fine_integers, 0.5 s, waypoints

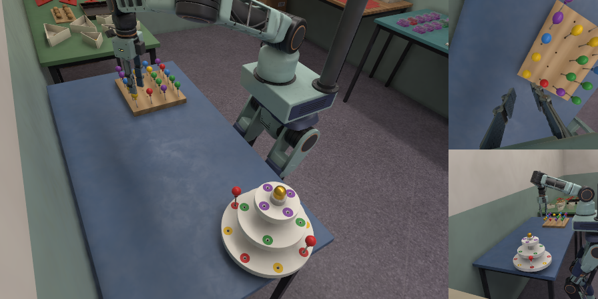R 447 -265 144, -1 0 -100, -72 -69 0, 41. Base. Camera 648 637 701, -40 -59 -70, -86 51 7
44670,-26528,14391,-28895,12298,105,4054,0,0,0

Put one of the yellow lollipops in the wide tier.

45423,-29696,13689,-28973,12177,-87,4052,-9,-1,0
